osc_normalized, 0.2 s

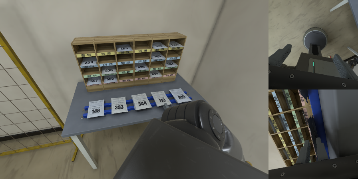R 213 -658 799, 71 -71 0, 0 0 -100, 17. L 300 119 1289, 0 0 -100, 0 -100 0, 110. Base. Head -57 39. Camera 97 -72 1401, 43 -65 -63, -83 -55 0

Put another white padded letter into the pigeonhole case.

[-0.002, 0.004, -0.001, 0.000, 0.000, 0.000, 0.99, 0.000, 0.000, 0.000, 0.000, 0.000, 0.000, -1.00, 0.000, 0.000, 0.000, 0.000, 0.000]
